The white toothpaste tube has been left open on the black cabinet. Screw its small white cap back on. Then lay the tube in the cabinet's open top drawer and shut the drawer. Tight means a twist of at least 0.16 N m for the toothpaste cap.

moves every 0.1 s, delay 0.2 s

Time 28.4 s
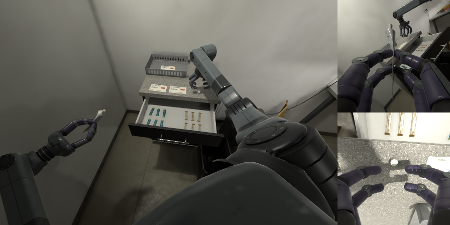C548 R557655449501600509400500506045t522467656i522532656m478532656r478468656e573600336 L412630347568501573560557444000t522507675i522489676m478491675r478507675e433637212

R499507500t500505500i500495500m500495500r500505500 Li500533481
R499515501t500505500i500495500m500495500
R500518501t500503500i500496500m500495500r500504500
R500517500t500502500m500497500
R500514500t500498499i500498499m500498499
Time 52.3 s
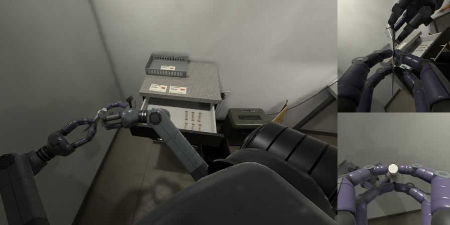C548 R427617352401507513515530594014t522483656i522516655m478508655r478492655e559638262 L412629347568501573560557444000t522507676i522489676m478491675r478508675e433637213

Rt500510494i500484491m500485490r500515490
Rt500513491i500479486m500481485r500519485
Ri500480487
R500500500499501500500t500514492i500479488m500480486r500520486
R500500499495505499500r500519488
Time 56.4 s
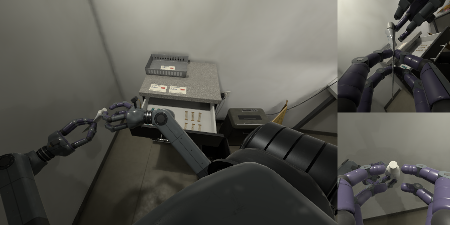C548 R432617351401507513515530594030t522475656i522525656m478524656r478476656e565636261 L412629347568501573560557444000t522507676i522489675m478491675r478508675e434637213

Rt500505505i500495502
Rt500507505
Rt500508504i500495502
Rt500509502i500495502
Rt500506502i500495502
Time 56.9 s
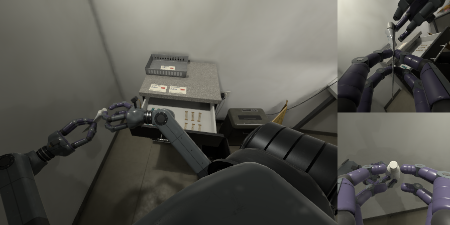C548 R432617351401507513515530594021t522480661i522521658m478524656r478476656e565636261 L412629347568501573560557444000t522507676i522489675m478491675r478508675e433637212

Ri500495502
Rt500502501i500495501
Rt499502499i500495501
Rt499503498i500495501
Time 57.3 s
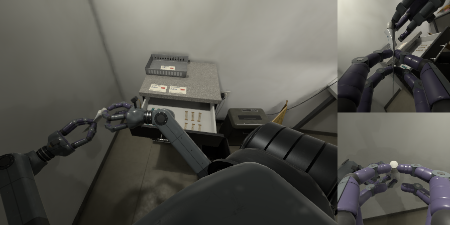C548 R432616351401507513515530594009t522487663i522516660m478524656r478476656e565636261 L412629347568501574560557444000t522507676i522489675m478491675r478508675e433637212

Rt499503497i500495501
Rt500503497i500495501
R499500500t501502497i500494501
Rt501500499i500496502m500501501r500499501
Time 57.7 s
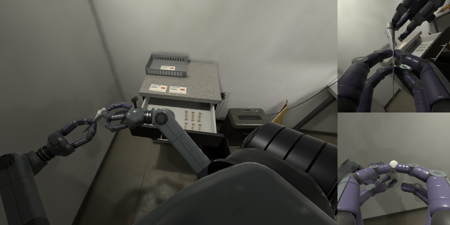C548 R432616351401507513515530594003t521489661i522512662m478524656r478476656e565636261 L412629347568501574560557444000t522507676i522489675m478491675r478508675e434637212

Rt501491506i500507507m500507507r500492507
Rt500469517i500527514m500526518r500473518
Rt500446518i500561515m500542520r500458520
Rt500436510i500567507m500549513r500451513
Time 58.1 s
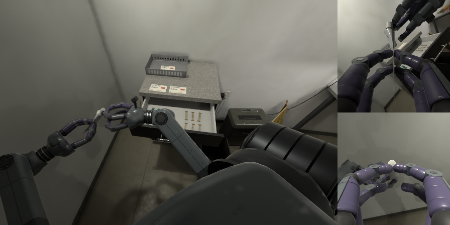C548 R432616351401507513515530594007t522486663i522512667m478528660r478472660e565636261 L412629346568500573560557444000t522507676i522489675m478491675r478508675e434637213

Rt500452500m500535504
Rt500474497i500528495m500522499r500478499
Rm500511498r500489498
Rm500506499
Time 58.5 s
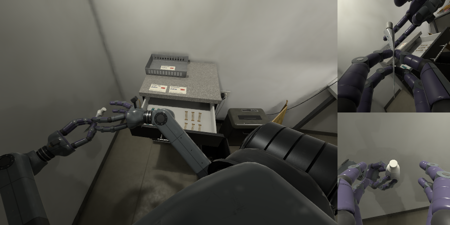C548 R432617351401507513515530594143t522417677i522580678m478579677r478421677e565637261 L412629347568501573560557444000t522507676i522490675m478491675r478508675e433637213

hold
Rt500506500i500496500m500496500r500504500
Rt500515500i500488500m500488500r500513500
Rt500512500i500488500m500488500
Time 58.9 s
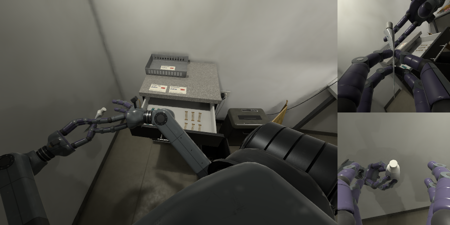C548 R432616351401507513515530594151t522413676i522587676m478587676r478413676e565637261 L412629347568501573560557444000t522507676i522490675m478491675r478508675e433637212

Rt500509500i500489500m500489500r500511500
Rt500504500i500489500m500489500r500512500
Rt500504500i500489500m500489500r500512500
Rt500504500i500489500m500489500r500512500
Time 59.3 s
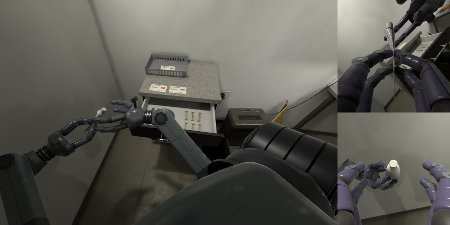C548 R432616351401507513515530594127t522427677i522573676m478573676r478427676e565637261 L412629347568501573560557444000t522507676i522490675m478491675r478508675e433637212

Rt500507500i500489500m500489500r500512500
Rt500508499i500489500m500489500r500512500
Rt500508499i500488500m500489500r500512500
Rt500508500i500488500m500489500r500512500
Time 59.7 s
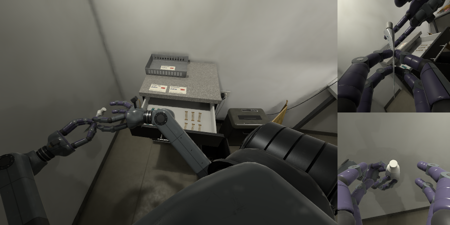C548 R432616351401507513515530594107t522434677i522560676m478560676r478442676e565637261 L412629347568501573560557444000t522507676i522490675m478491675r478508675e433637212

Rt500509500i500488500m500488500r500512500
Rt500510500i500488500m500488500r500512500
Rt500510500i500488500m500488500r500512500
Rt500511500i500488500m500488500r500512500
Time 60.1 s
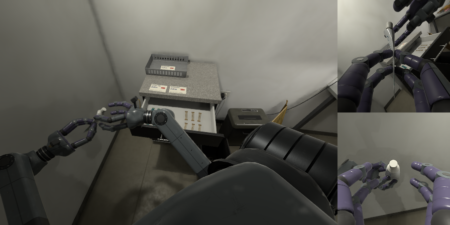C548 R432616351401507513515530594082t522445676i522546676m478546676r478456676e565637261 L412629347568501573560557444000t522507676i522490675m478491675r478508675e433637212

Rt500512500i500488500m500488500r500512500
Rt500512500i500487500m500487500r500510500
Rt500512500i500494500m500494500r500505500
Rt500512500i500495500m500494500r500504500
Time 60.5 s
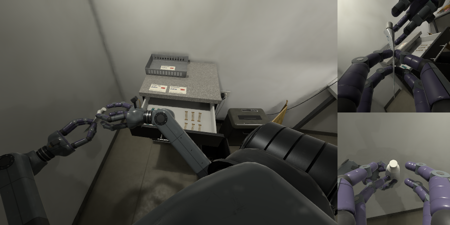C548 R432616351401507513515530594054t522459676i522532676m478532676r478470676e565637261 L412629347568501573560557444000t522507676i522490675m478491675r478508675e433637212

Rt500505500m500498500r500502500
Rt500505498i500488497m500488497r500511497
Rt500503500i500499500m500499500r500501500
Rt500506499i500493498m500493498r500507498
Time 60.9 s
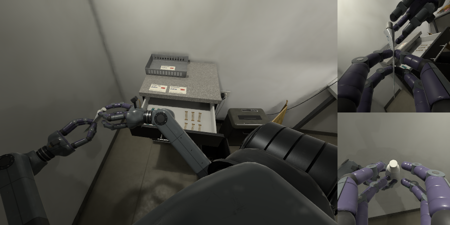C548 R432616351401507513515530594036t522470676i522525676m478525676r478475676e565637261 L412629347568501573560557444000t522507676i522490675m478491675r478508675e433637212

Rt500512497i500486495m500486495r500513495
Rt499500500i500501500m500501500r500498500
Rt500499501i500507502m500507502r500492502
Ri500512504
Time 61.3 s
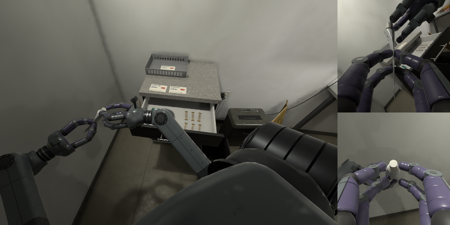C548 R432616351401507513515530594016t522480674i522515673m478514673r478486672e565637261 L412629347568501573560557444000t522507676i522490675m478491675r478508675e433637213

Rt500499501i500507502r500494502
Ri500502501
Ri500500499
hold
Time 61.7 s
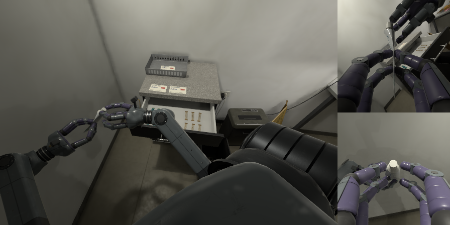C548 R432616351401507513515530594030t522475676i522525676m478524676r478476676e565637261 L412629347568501573560557444000t522508676i522490675m478491675r478508675e433637213

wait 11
R499499500t500505500i500496500m500495500r500505500
R498499501
Rm500495500r500505500
Rt500505500i500496500m500495500r500505500
Ri500496500m500495500r500505500
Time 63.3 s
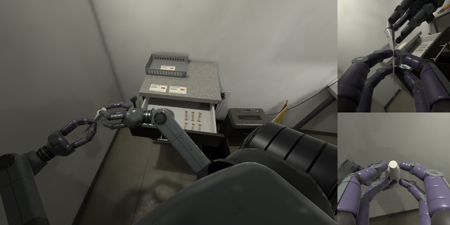C548 R432616351401507513515530594022t522480676i522522676m478520676r478480676e564637261 L412629347568501573560557444000t522508676i522490675m478491675r478508675e434637212

Rt500505500i500496500m500495500r500505500
Rt500499500i500496500m500495500r500505500
Ri500496500m500495500r500505500
Ri500501500m500495500r500505500
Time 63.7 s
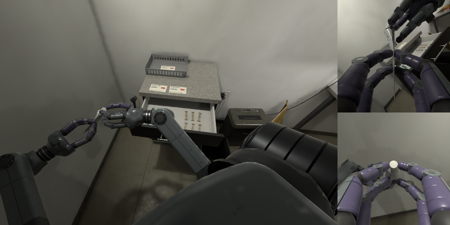C548 R432616351401507513515530594016t522483676i522518676m478514676r478485676e564637261 L412629347568501574560557444000t522507676i522490675m478491675r478508675e433637212

Rm500495500r500505500
Rm500495500r500505500
Rt500504499i500494499m500495498r500505498
Rt500513495i500481493m500484492r500517492
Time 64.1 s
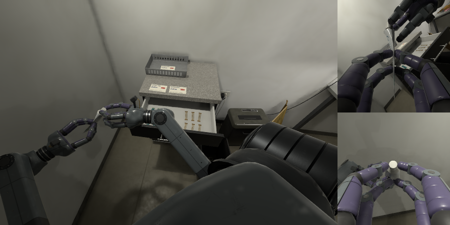C548 R432616351401507513515530594018t522481676i522519676m478509676r478491676e564637261 L412629347568501573560557444000t522508676i522490675m478491675r478508675e434637212

Rt500521491i500470486m500473484r500527484
Rt500523489i500468484m500470482r500530482
hold
R500499500
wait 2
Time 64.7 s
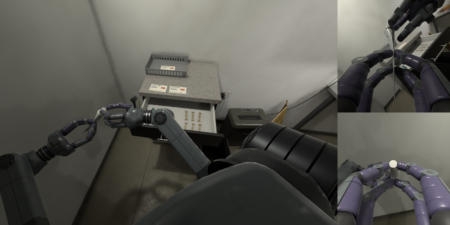C548 R432616351401507513514530594011t522484675i522515675m478506675r478493675e564637261 L412629347568501573560557444000t522507676i522490675m478491675r478508675e434637213

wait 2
R500500500499501500500
R500499498495505499500
R499498496491508499500
R499498496490510499500
R499498496490510498500 Li500535479m500528485
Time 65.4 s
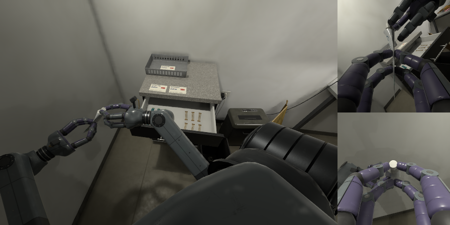C548 R431616351402509519521537591011t522485675i522515675m478506675r478493675e561637256 L412629347568501573560556444000t522507676i522489675m478491675r478508675e433637212

R499498497491508498500
R499499499493506499500
hold
Rt501520491i500468483
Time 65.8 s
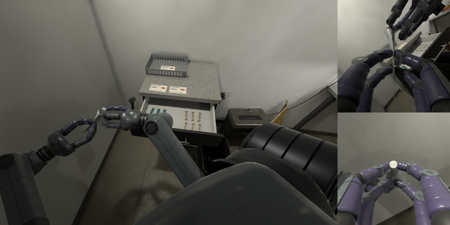C548 R431616350405514529532548582011t521485675i522515676m478506675r478493675e553635245 L412629347568501573560556444000t522507676i522489675m478491675r478508675e434637213

hold
hold
hold
hold
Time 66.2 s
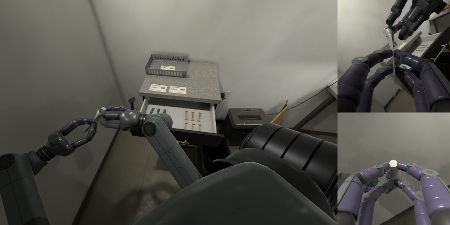C548 R431616350405514529532548581010t522485675i522514675m478506675r478493675e552635245 L412629347568501574560556444000t522507676i522489675m478492675r478508675e433637212

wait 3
Rt500516493i500476488m500478488r500522488
Rt500499501i500493498m500496499r500504499
Rt500470509i500529508m500536509r500472509
Rt500441505i500552506m500565506r500432505
Rt500443501i500559503m500575500r500430501
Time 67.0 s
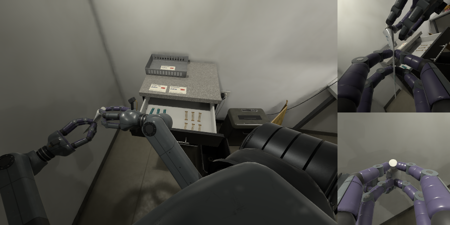C548 R431616350405514529532548581018t522479678i522516677m478511677r478490677e553635245 L412629347568501574561556444000t522507676i522490675m478491675r478508675e434637212

Rt500463496i500550494m500550494r500448495
Rt500479494i500531493m500527493r500472493
Rr500486496
Rt500491497
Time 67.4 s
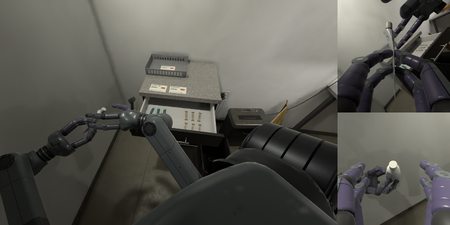C548 R431616350405514529533548581141t522420679i522581678m478582678r478420678e552635245 L412629347568501573560557444000t522508676i522490675m478491675r478508675e434637212

Rt500497499
Rt500497500
Rt500499500
Rt500513500i500492500m500492500r500508500
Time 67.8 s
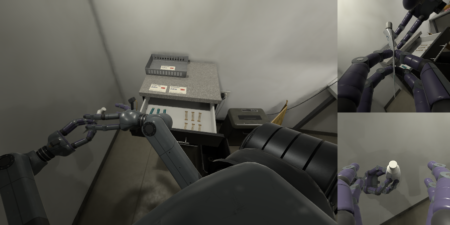C548 R431616350405514529533548581151t522411676i522587676m478587676r478413676e552635245 L412629347568501573560557444000t522508676i522490675m478491675r478508675e434637213

R501499500500500499500i500488500m500488500r500512500
R501499500501499498500i500489500
R500500500502498497500t500507499i500489499m500490499r500510499
R500500501502498496500t500505500i500489500m500490500r500510500
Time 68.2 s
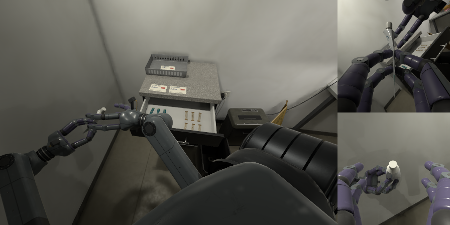C548 R431615350406515529533547582133t522424676i522576676m478576677r478424676e552636245 L412629347568501573560557444000t522508676i522490675m478491675r478508675e434637213

R500500502502497495500t500505500i500489500m500489500r500511500
R500499502503495493500t500506500i500488500m500488500r500512500
R500500502504495492500t500507500i500488500m500489500r500511500
R500499502505494491500t500508500i500488500m500489500r500511500
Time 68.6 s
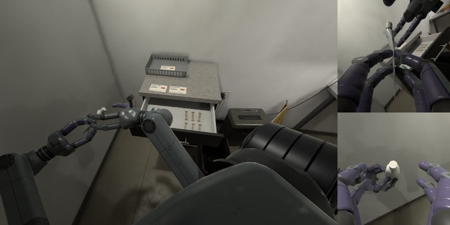C548 R431616350406522525532542585114t522431676i522564676m478564676r478436676e553637251 L412629347568501573560557444000t522508676i522490675m478491675r478508675e434637213

R499499501505492490500t500508500i500488500m500489500r500512500
R500499502505492490500t500509500i500488498m500489500r500512500
R500500503505491490500t500509500i500488492m500488495r500512494
R500500502505490489500t500509500i500488486m500488489r500512488
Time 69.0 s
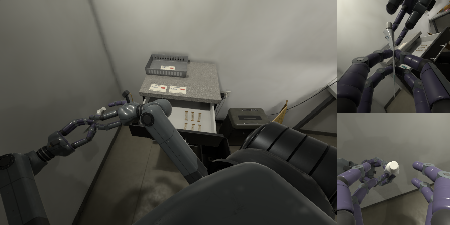C548 R431616351408534517528530591089t522441676i522549676m478551676r478450676e555639264 L412629347568501573560557444000t522508676i522490675m478491675r478508675e433637212

R500499502505490489500t500509500i500488483m500488483r500513481
R499499502505490490500t500511494i500489487m500489484r500511485
R499499503505489490500t500512489i500490493m500490490r500510491
R500500503505489490500t500512484i500492498m500490496r500509497
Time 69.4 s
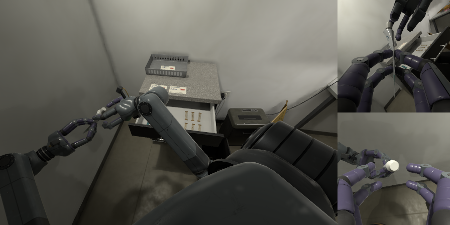C548 R431616351412548507518519597060t522453675i522533658m478534660r478467659e555638280 L412629347568501573560557444000t522508676i522490675m478491675r478508675e433637212

R500500503505489491500t500512485m500494499r500506499
R499499502505489491500t500510491m500496500
R499499502504488491500t500508496m500498500
R500500502503489492500t500506499r500501500
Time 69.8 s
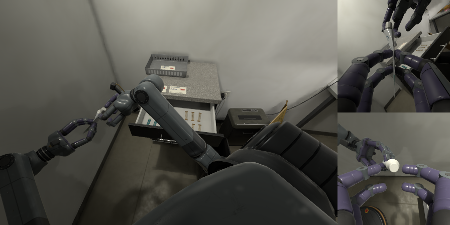C548 R431617352420560497503509600037t522469657i522525656m478526656r478475656e554635295 L412629347568501573560557444000t522508676i522490675m478491675r478508675e433637212

R500499502503491494500t500495503i500497499m500497499r500503499
R500499502502493496500t500503500i500500499m500499500r500501501
R500499501501496497500m500501500r500500501
R500500500500498498500i500501500m500501500
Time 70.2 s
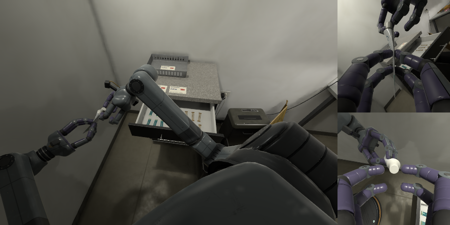C548 R431617353427568489489505599034t522470658i522523656m478523656r478476655e552631305 L412629347568501573560557444000t522508676i522490675m478491675r478508675e434637212

Rt500502499r500499500
hold
Lt500477488m500527486r500471484
hold
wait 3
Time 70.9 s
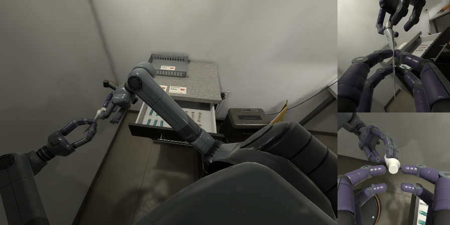C548 R431617353429569487488505599029t522476656i522524656m478524656r478475656e551630307 L412629347568501573560557444000t522508676i522490675m478491675r478508675e433637212

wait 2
R500499500t500505500i500495500m500495500r500505500
R500498500
Rm500495500r500505500
Rt500503500i500495500m500495500r500505500
Ri500496500m500495500r500505500
Rt500503500i500495500m500495500r500505500
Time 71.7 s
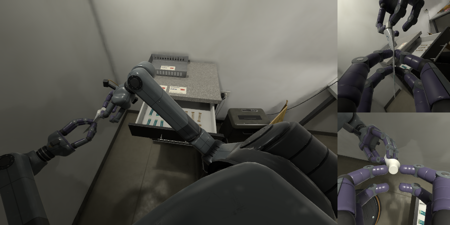C548 R431617353429569487488505599019t522481656i522519656m478519656r478481656e551630307 L412629347568501573560557444000t522508676i522490675m478491675r478508675e433637212

Rt500503500i500500501m500495500r500505500
Rt500498500i500501500m500495500r500505500
Rm500495500r500505500 Lt500477487i500534480
Rm500495500r500505499
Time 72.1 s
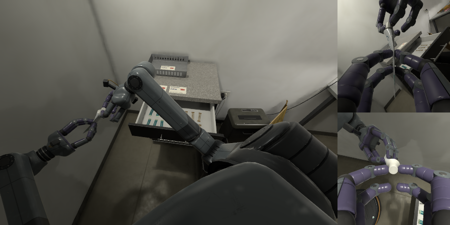C548 R431616353429569487488505599016t522483657i522518656m478513656r478486656e551630307 L412629347568501573560557444000t522508676i522490675m478491675r478508675e433637212

Rm500495500r500505500
Rt500502500i500499500m500499500r500501500
Rt500508497i500491496m500493496r500507496
Rt500505500i500497500m500497500r500503500
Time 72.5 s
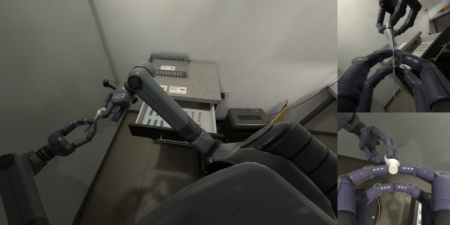C548 R431617353429569487488505599019t522480656i522518656m478508656r478491656e551630307 L412629347568501573560557444000t522508676i522490675m478491675r478508675e433637212

Rt500503499i500498499m500498499r500502499
Rt500506496i500491495m500491495r500509495
Rt500511493i500483490m500484489r500516489
Rt500513492i500480488m500481487r500519487
Rt500514492i500480489m500480487r500520487
R500499500
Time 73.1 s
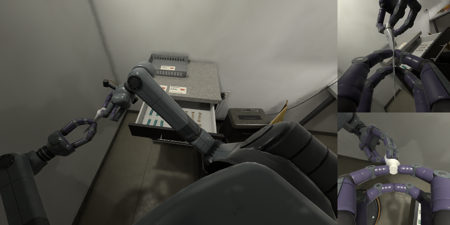C548 R431617353429569487488505599012t522484655i522516655m478507655r478493655e551630307 L412629347568501573560557444000t522508676i522490675m478491675r478508675e434637212

hold
R500500500
R498502500
R496504500
R494505500
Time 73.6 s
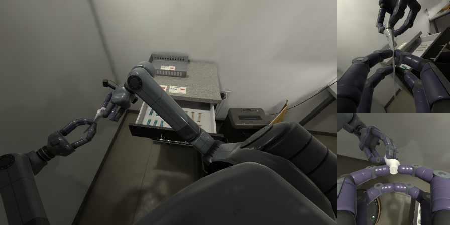C548 R431617353429569488488505599012t522485656i522516655m478507656r478493656e551630307 L412629347568501574560557444000t522508676i522490675m478491675r478508675e434637212

R494506500
R495506500 L503498500501501500500
R495506500
L504496501
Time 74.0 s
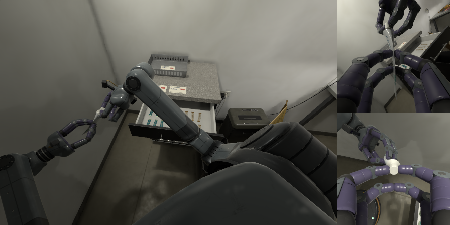C548 R429618354428569488488505599012t522485655i522516655m478507656r478493656e550630307 L411630346567501574561556444000t522507676i522490675m478492675r478508675e434637212

hold
Rt501512494
R498505499
R498505498499501499500
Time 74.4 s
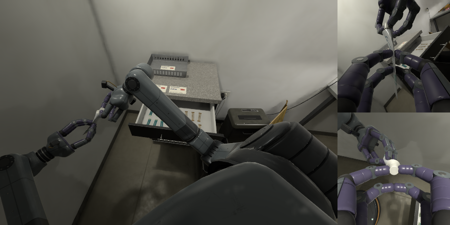C548 R429618354428568487487505599012t522486654i522516655m478507656r478493656e550630307 L411631346567502574561556444000t522507676i522490675m478492675r478508675e433637212

R497505496491509497500
R497505494482517495500
R496505492478521495500
R495505492478521495500
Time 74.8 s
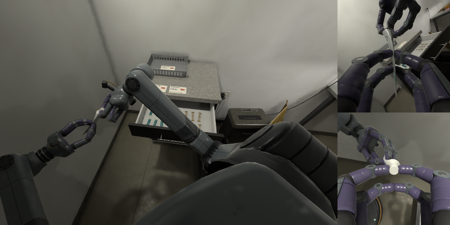C548 R429618353428568488497514599012t523485654i522516655m478507656r478493656e548632304 L411631346567502574561556444000t522507675i522489675m478492675r478509675e433637212

R495505494481517495500 L505495501
R495504495486513496500
R496505497493507497500t499512495i500479487
R497505498497502498500
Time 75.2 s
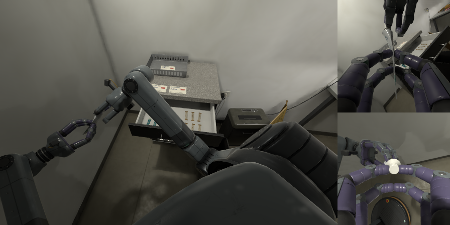C548 R428618351428568487524542588012t523485654i522517655m478507656r478493656e542634299 L411631346567502574561556444000t522507675i522489675m478492675r478509675e433637212

hold
hold
R503499499t500509496i500484491m500485490r500516490
R508494499t500503499i500494498m500494497r500506497 Lr500470483
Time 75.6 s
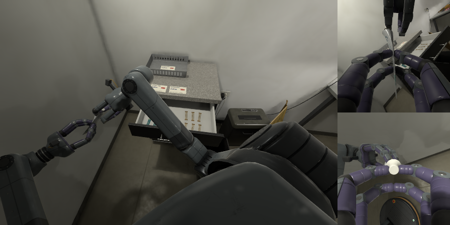C548 R428618350428568488528545585012t522485654i522516655m478507656r478493656e542634298 L411631346567502574561556444000t522507675i522489675m478492675r478509675e433637212

R506494500t500499500i500501501m500501500r500499500
R503497500500500500500t500498499i500502500m500502500r500498500
R500500501501502503500t500497499i500503499m500503500r500497500
R498500500502504507500t500496500i500504499m500504500r500496500e505507480
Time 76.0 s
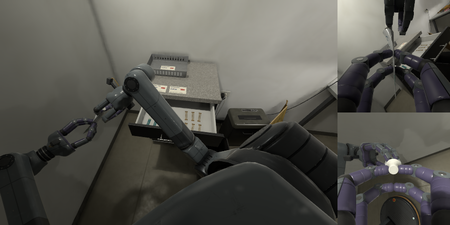C548 R430616350428569487528545585015t522483655i522517656m478508656r478492656e542634299 L412629347568501573560557444000t522507675i522489675m478492675r478509675e433637213

R497500499505507515500t500489501i500510500m500516500r500485500
R497501499507511522500t500491501i500507501
R497501499508514525500t500497501i500503501
R496501500509515526500
